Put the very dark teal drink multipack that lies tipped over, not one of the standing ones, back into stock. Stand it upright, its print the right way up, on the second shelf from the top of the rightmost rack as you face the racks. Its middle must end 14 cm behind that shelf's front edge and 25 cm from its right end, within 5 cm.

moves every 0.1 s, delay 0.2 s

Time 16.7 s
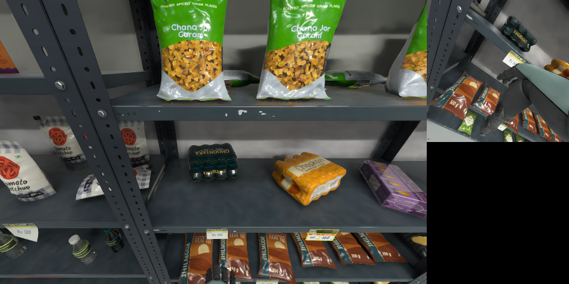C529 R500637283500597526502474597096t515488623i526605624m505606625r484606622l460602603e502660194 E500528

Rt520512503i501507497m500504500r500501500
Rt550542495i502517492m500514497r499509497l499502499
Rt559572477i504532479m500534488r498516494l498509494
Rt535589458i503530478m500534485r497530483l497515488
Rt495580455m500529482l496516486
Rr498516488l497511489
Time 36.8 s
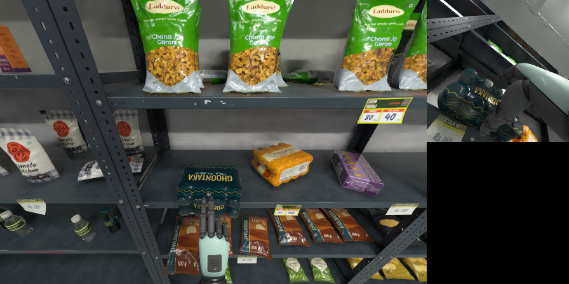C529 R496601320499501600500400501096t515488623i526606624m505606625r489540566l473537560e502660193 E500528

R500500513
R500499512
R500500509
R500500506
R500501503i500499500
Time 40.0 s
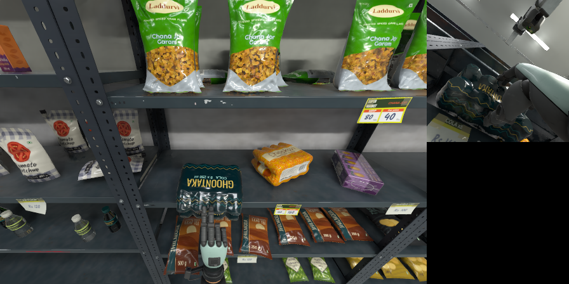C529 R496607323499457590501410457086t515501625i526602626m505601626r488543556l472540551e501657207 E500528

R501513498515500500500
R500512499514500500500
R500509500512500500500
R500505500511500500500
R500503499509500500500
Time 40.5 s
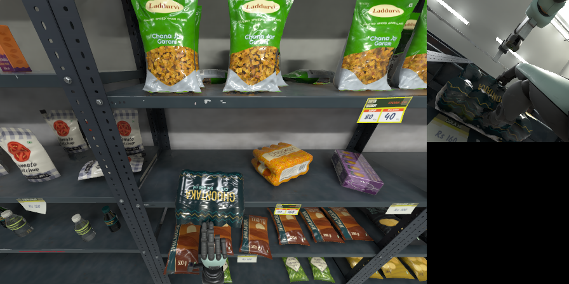C529 R496614320499433574501426433086t515500625i525601626m505600626r488543555l472540550e501651220 E500528

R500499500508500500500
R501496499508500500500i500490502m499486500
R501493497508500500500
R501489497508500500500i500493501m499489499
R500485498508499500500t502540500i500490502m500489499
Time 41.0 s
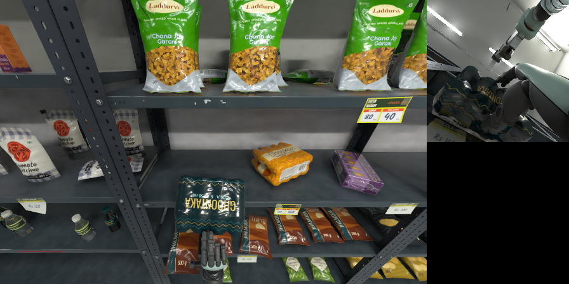C529 R496617317499423564500436423086t515495624i525596627m505595626r488543555l472540550e501645230 E500528

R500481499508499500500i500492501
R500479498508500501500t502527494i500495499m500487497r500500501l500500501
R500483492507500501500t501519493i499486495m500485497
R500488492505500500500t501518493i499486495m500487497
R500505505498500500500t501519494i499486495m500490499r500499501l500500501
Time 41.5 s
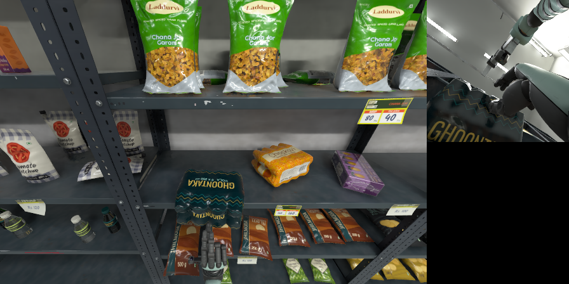C529 R496611314499417556501444417041t516527625i524584629m505582625r488543555l472540551e501644231 E500528

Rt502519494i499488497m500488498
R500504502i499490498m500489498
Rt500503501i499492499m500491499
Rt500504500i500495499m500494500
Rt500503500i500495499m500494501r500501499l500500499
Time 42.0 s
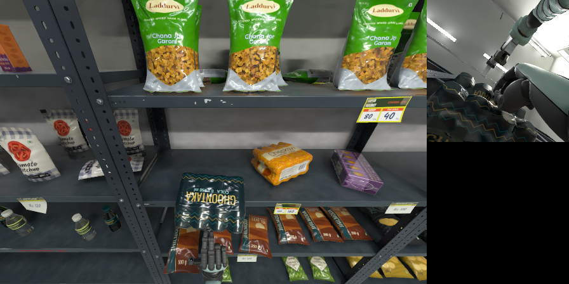C529 R496612313500417555501445417000t518552616i522562623m505562620r488542557l472540552e501644231 E500528

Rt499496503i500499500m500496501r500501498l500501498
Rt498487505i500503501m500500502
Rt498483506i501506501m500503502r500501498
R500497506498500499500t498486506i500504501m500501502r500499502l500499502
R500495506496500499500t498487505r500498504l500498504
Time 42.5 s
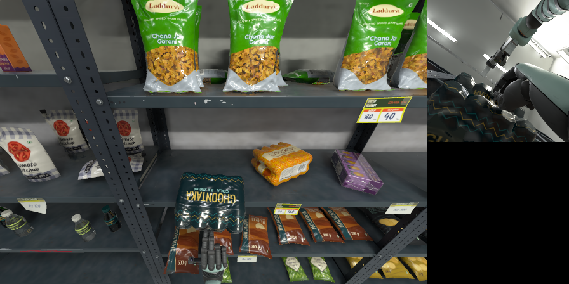C529 R496611313500416555501445416000t517552617i522563624m505563623r488543555l472541550e501644231 E500528

R500493506494500499500r500498506l501498504
R500491506492500500500r500499505l500499504
R501489506490500501500
R500489506488500500500
R500489506488500499500l500499501
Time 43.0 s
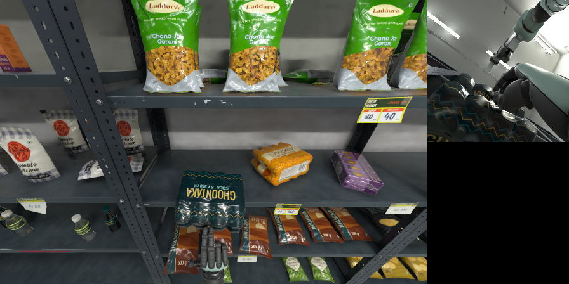C529 R496608313499422562501438422000t517551618i522566625m505563624r488541561l473539555e501648226 E500528

R500489507488500500500r500499501
R500488507487500500500t498490505i500498500m500499500
R500489507487500500500
R500491508488500500500t499491504i500498499m500498499
R500492509489501500500t499494503i500497499m500497499
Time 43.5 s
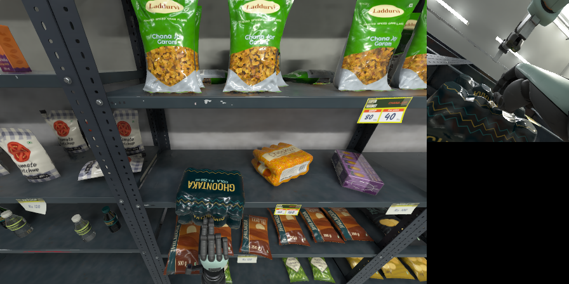C529 R496602315498437578501422437000t517549618i522565625m505563625r489540562l473538556e502654213 E500528

R500494508491501500500t499495502m500497499r500501499l500500499
Rt499496502i500497500
Rt499497502i500498500m500498500l500501499
R500499502500500500500t499499501i500498499m500498499r500500499
Ri500498499
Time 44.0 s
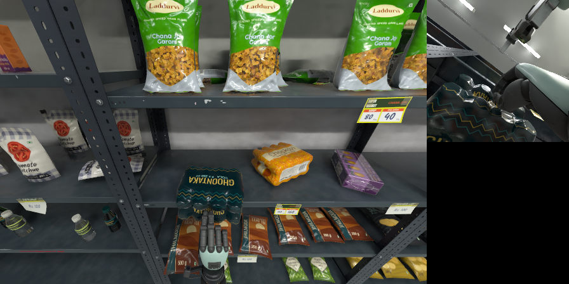C529 R496599318499448585500415448000t517549619i522562624m505560623r489541562l473538556e502656208 E500528

Rt499498502i500498500m500499500
Rt499499501i500498500m500499500
Rt499500501m500498500l500500499
Rt500502499i500496499m500497499
Rt500503499i500495499m500497499r500500499
R501501503t500499500i500497499m500499500
R501501504t499494502i500501500m500502501
R501501506t499494503r500500501l500500501
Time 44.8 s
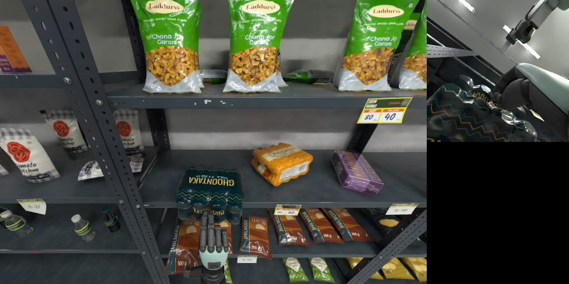C529 R496599318499448585500415448000t517550620i522560624m505557623r488541560l473539554e501657207 E500528

R501501507r500500502
R501501508m500501501l500500502
hold
R500500503r500500501
R500501500
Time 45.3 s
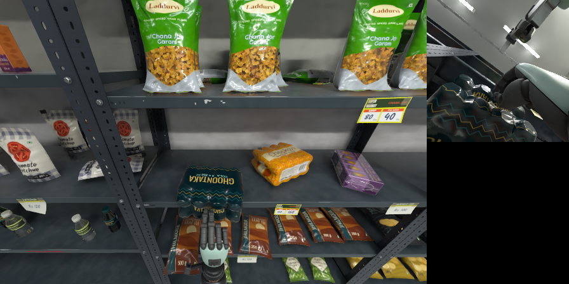C529 R496599319499447585500415447000t517551620i522562624m505558624r489541562l473539556e502656209 E500528

R500501499t499495502i500498500m500499500
Rt499497501i500497500m500498500
Rt499499500m500498499r500500499l500500499
Rt500502499i500497499m500497499
Rt500503499i500497499
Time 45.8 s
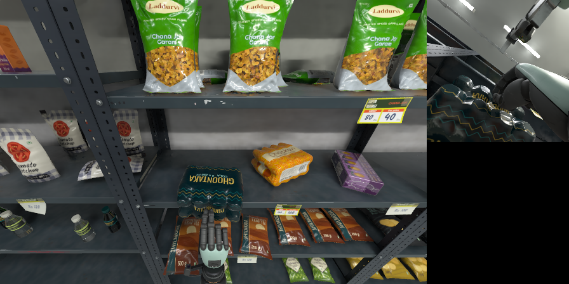C529 R496599319499448585500415448000t516548621i522561624m505558624r489541562l473539556e502656208 E500528

Rt500504499i500496499m500497499r500500499
Rt499495502i500501501m500502501r500500497l500500498
Rt499491503i500502501m500502502r500499505l500499504
Rt499495503i500498501m500499502
Ri500496500m500497501
Ri500495500m500495500
Rt499495502i500496500m500497500
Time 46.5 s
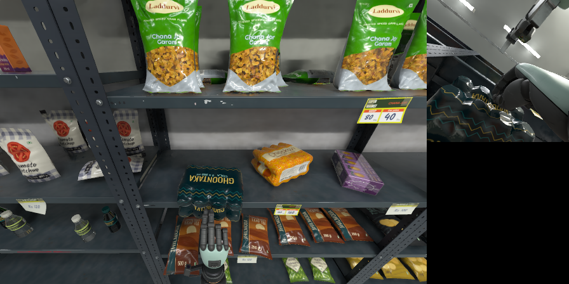C529 R496599319499448585500415448000t516546622i522559626m505556625r489540565l473538559e502656208 E500528

R500500500499500500500t499487502i500501500m500504500
R500500497496500500500t499481501i500505499m500508499
R500500494492500500500t499476500i501508499m500511499
R501500492489500500500t499474499i501511500m500511500
R501499493487500500500t500475498i501511500m500511500
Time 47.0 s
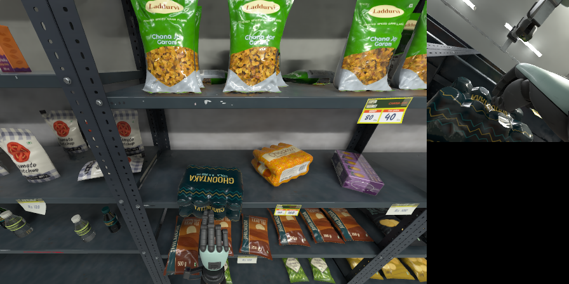C529 R496599318499452587500413452008t515537624i522559625m505559625r489540566l473538559e502657206 E500528

R501498494486501500500t500486499i501511500m500511500
R501498495485501500500t500495501i501511500m500512500
R501499495485500500500t500498502i501512501m500512501
R501499495486500500500t500496501i501512500m500512500
R501499495486500500500t500493501i501511500m500511500
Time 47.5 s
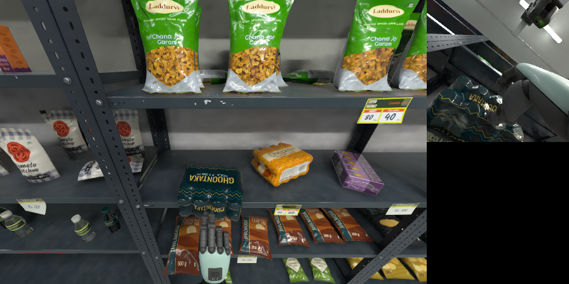C529 R497600315499477597500403477051t515511623i523576625m505577625r489540566l473538559e502660193 E500528

R501499496487500500500t500490500i501511500m500511500
R501499496490501500500t500489500i501511500m500511500
R500499498494501500500t500489500i501511500m500511500
Rt500489500i501509500m500511500
R500500500t500490499i501506500m500510500
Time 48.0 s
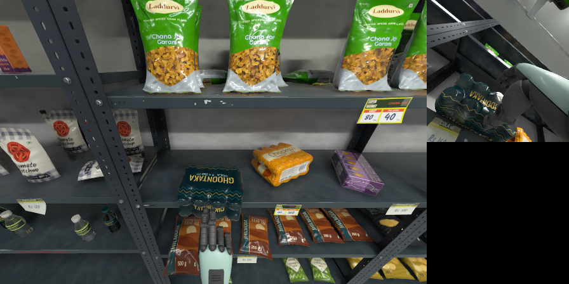C529 R497600312500499600500400499081t515499624i525595626m505594625r489540566l473538559e502661186 E500528

Ri501505499
hold
hold
hold
hold
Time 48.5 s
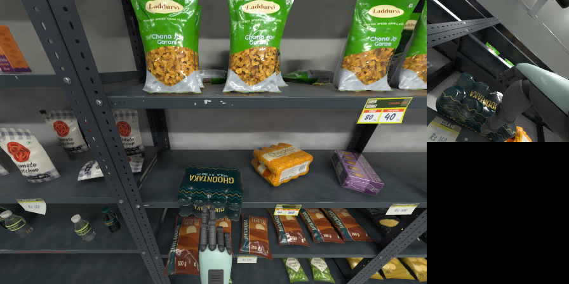C529 R497600312500500600500400500096t515488623i526605625m505606625r489540566l473538559e502661186 E500528

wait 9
R500500506
R500500512
R500500515
R500500515
R500500513
R500499512
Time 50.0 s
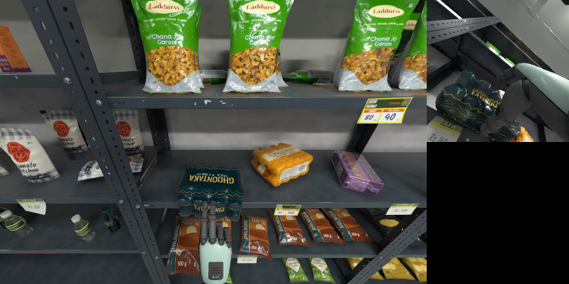C529 R497600316500500600500400500096t515488623i526605625m505606625r489540566l473538559e502661190 E500528

R500499512
R500500513
R500500512
R500500512
R500500510
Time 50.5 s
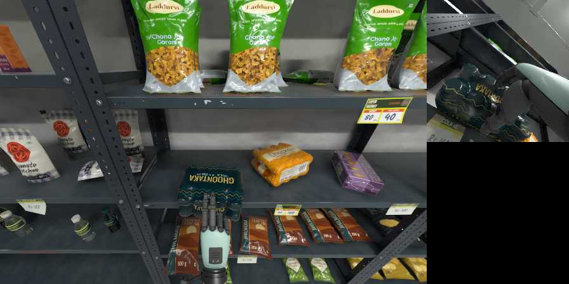C529 R497600324500500600500400500096t515488623i526605625m505606625r489540566l473538559e502659197 E500528

R500500507
R500501504
hold
hold
hold
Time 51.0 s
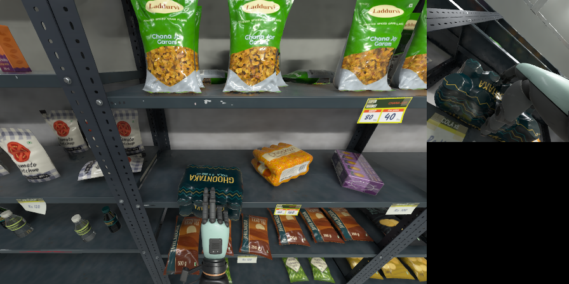C529 R497600328500500600500400500096t515488623i526606624m505606625r489540566l473538559e502658201 E500528

R500501501
Rt500509502m500497500
Rt500511502m500495500
hold
Rt500503501m500499500
Rt501514503i499492503m500495501r500500499l500500499
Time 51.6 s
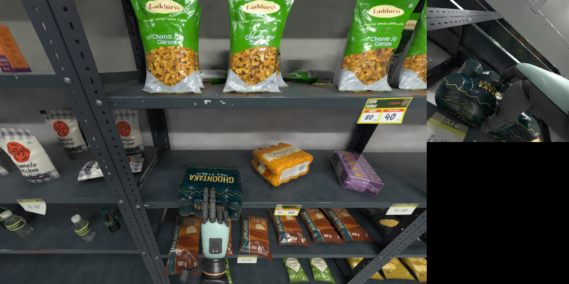C529 R497600329500500600500400500096t515491624i526607624m505604625r489540566l473538559e502658201 E500528

Rt501528503i499486504m500488501r500500497l500500497
Rt502542501i499480505m500481501
Ri499482504m500481500r500500497
Rt502541500i499483504r500500497l500500498
Ri499483504r500500497l500500498
